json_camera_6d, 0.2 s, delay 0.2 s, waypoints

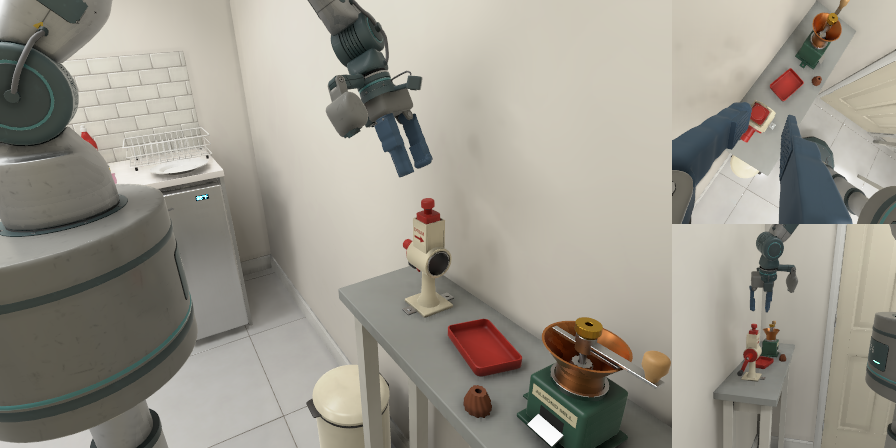R 129 -102 751, 36 93 2, -73 29 -61, 41. Camera 520, -8 -92 -39
{"arm": {"position": [0.129, -0.102, 0.751], "rotation": [0.575, -0.209, -0.791, -0.734, 0.295, -0.611], "gripper": 0.041}}

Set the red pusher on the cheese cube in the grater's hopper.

{"done": true}
